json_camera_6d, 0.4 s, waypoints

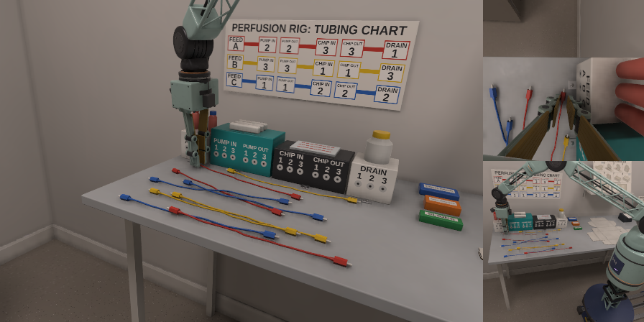R -136 -11 990, -1 92 39, 58 -31 75, 19. Base. Camera 343, 6 -95 -32
{"arm": {"position": [-0.136, -0.011, 0.990], "rotation": [-0.816, -0.237, 0.527, 0.578, -0.313, 0.754], "gripper": 0.019}, "base": [0.000, 0.000, 0.000]}

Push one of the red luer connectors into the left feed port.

{"arm": {"position": [-0.137, -0.005, 0.991], "rotation": [-0.817, -0.229, 0.530, 0.574, -0.233, 0.785], "gripper": 0.019}, "base": [0.000, 0.000, 0.000]}
